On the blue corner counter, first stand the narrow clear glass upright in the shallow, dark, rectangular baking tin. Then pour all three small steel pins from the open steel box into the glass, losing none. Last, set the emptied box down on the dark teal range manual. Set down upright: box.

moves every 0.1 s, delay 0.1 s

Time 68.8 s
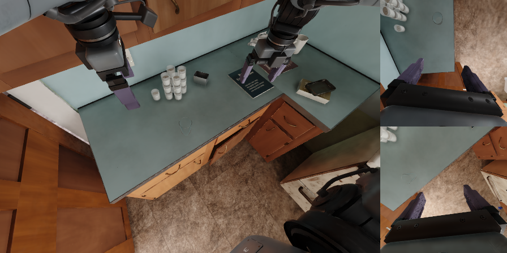C562 R556596345497600502600503509094e607518287 L460573310502600504530503405094e453510227

hold
R498503500501498501500
R494507500503495502500
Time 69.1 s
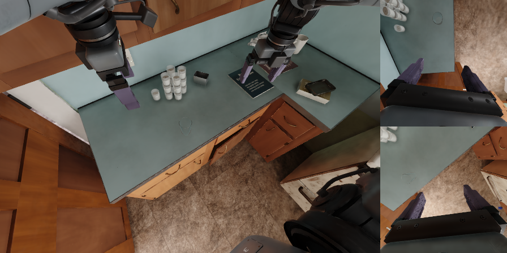C562 R556596345497600503600503509094e607518287 L460573310502600504530503405094e453510227

R490511499506492504500
R487514499508489506500
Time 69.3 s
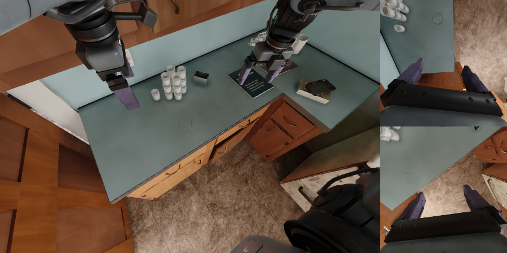C562 R554598345495600506599504514094e609519287 L460573310502600504530503405094e453510227

R485517499509488507500
R483518499510487507500
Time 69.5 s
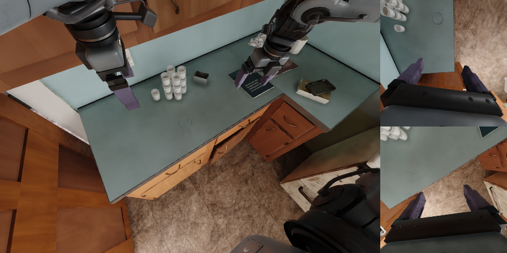C562 R551602345489599511597508523094e613522287 L460573310502600504530503405094e453510227

R483518499510487507500
R483517499510487507500
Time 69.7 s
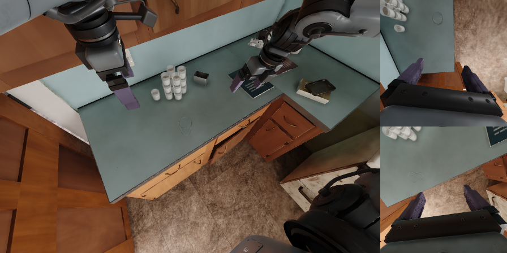C562 R547606345482597518594511534094e617527287 L460573310502600504530503405094e453510227

R483517499510487507500
R483517499510487507500
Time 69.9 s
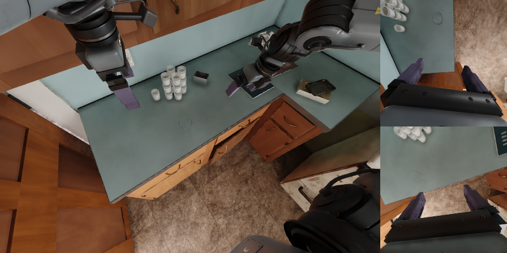C562 R543610344475594523589513544094e621532288 L460573310502600504530503405094e453510227

R483517498510487507500
R483517498510487507500
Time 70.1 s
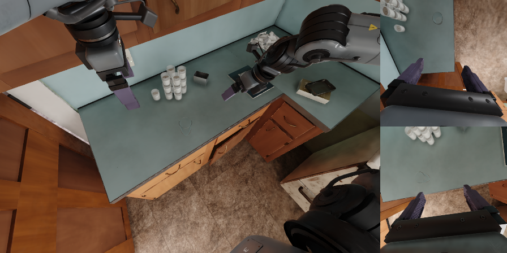C562 R539614344468591527583513554094e625538288 L460573310502600504530503405094e453510227

R482518498510487507500
R481519497510487507500
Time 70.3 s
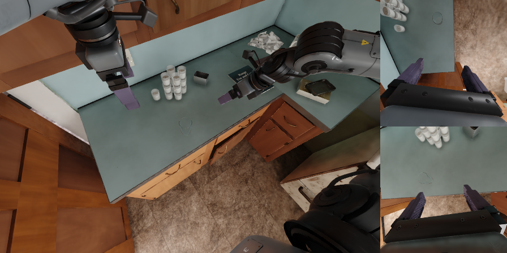C562 R536618344460587530576513563094e628545289 L460573310502600504530503405094e453510227

R479522496510487507500
R476525496509487507500
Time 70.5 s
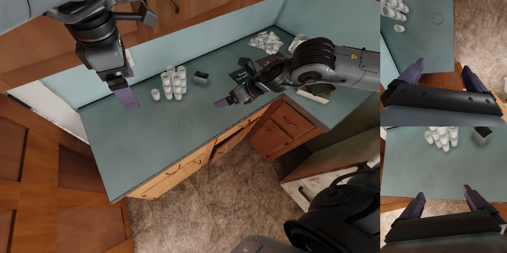C562 R531622343452582532569512572094e631553290 L460573310502600504530503405094e453510227

R474528496509487507500
R471532495510487507500
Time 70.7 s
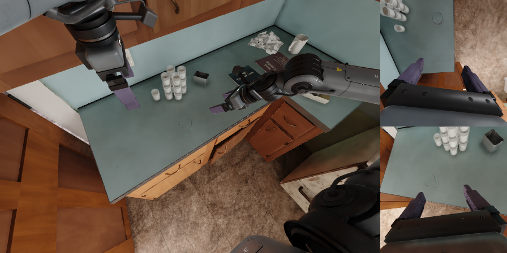C562 R525628342445577533560510579094e632561291 L460573310502600504530503405094e453510227

R468536494509488507500
R467538493508489506500
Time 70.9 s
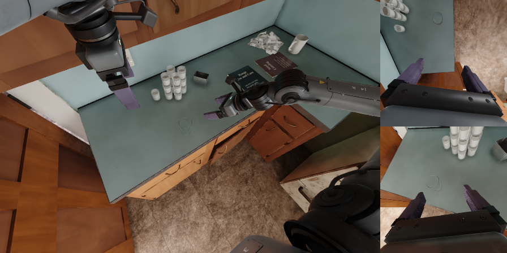C562 R519636341438571532552506585094e632570292 L460573310502600504530503405094e453510227

R468537493507491505500
R470536494505493503500
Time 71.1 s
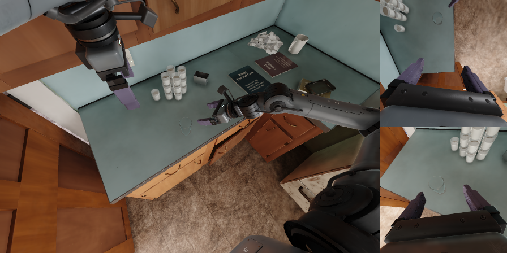C562 R511644339432567531544504589094e630587293 L460573310502600504530503405094e453510227

R476530495504495502500
R483521496503497502500
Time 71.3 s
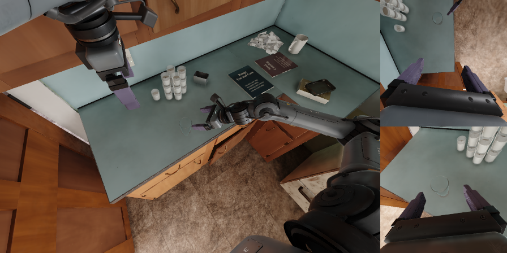C562 R505652338429564530540502592094e626601293 L460573310502600504530503405094e453510227

R491512498502498501500
hold
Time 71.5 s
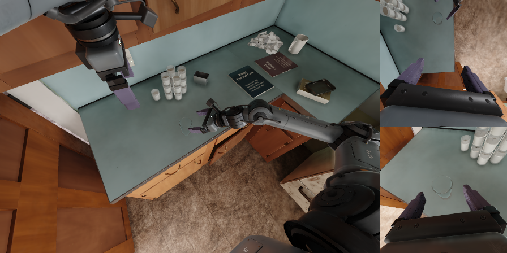C562 R502656337428563530538500592094e623607292 L460573310502600504530503405094e453510227

hold
hold
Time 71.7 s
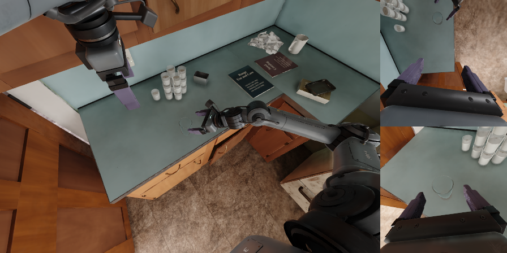C562 R501657337428562530537500593094e623609292 L460573310502600504530503405094e453510227

R499501500
R493508502
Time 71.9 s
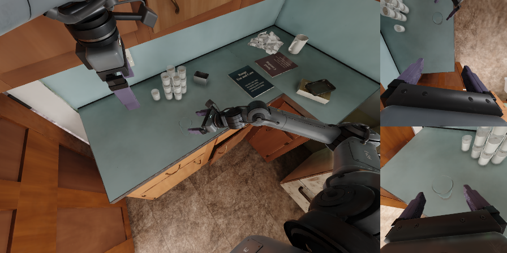C562 R501657337428562530538500593094e623609292 L460573310502600504530503405094e453510227

R486516505
R480523506
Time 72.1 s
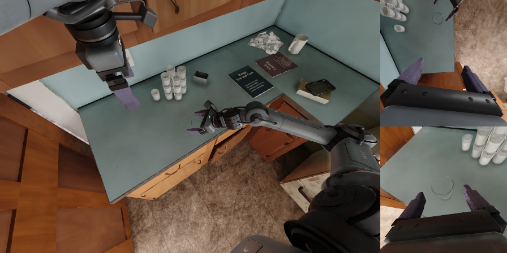C562 R499659338428563530538500593094e621611292 L460573310502600504530503405094e453510227

R478526507
R479527507
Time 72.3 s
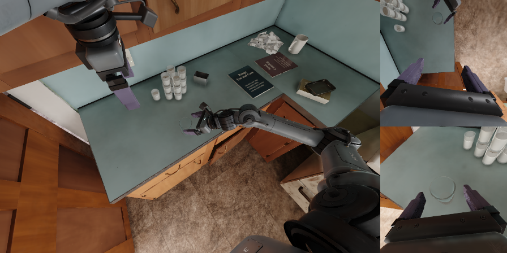C562 R494665339428562529537500593094e617617292 L460573310502600504530503405094e453510227

R481524506
R485520506
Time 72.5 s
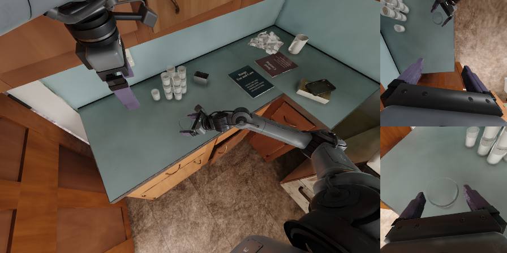C562 R490670341428562529537500593094e612623292 L460573310502600504530503405094e453510227

R489515505
R494508503
